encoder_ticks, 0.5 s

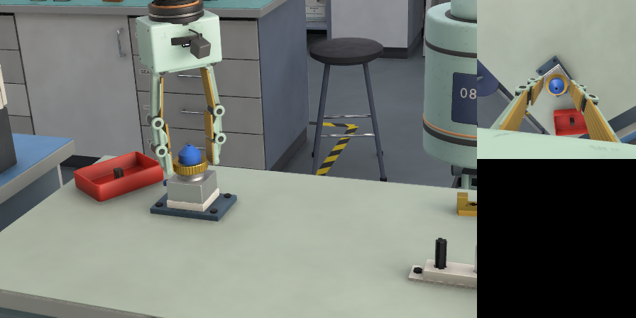R joints 29 48 92 0 40 -75, 773 -418 101, 0 0 -100, 72 -70 0, 71. Torso joints 156. Camera 1909 165 608, -85 -37 -38, -37 93 -6
2382,2594,3090,2047,2507,1193,71,156

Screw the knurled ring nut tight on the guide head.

2382,2593,3090,2047,2508,653,71,156
